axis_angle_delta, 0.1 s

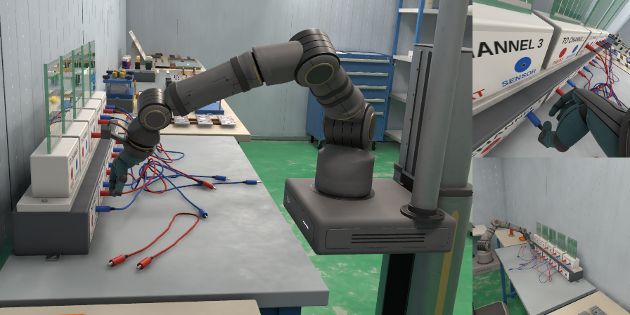R 581 80 63, 24 26 -94, 23 -95 -20, 5, tips 14 26 91, 15 51 92, 6 37 62. Base. Camera 504 1140 439, -16 -95 -26, -99 15 5

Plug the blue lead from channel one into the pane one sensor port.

position: -2.4 -1.1 1.7; rotation: 0.32 0.37 0.87 22.1; gripper: 0.1; thumb: 0.0 0.2 0.0; index: 0.0 -0.4 0.0; middle: 0.0 0.0 0.1
base: 0.0 0.0 0.0
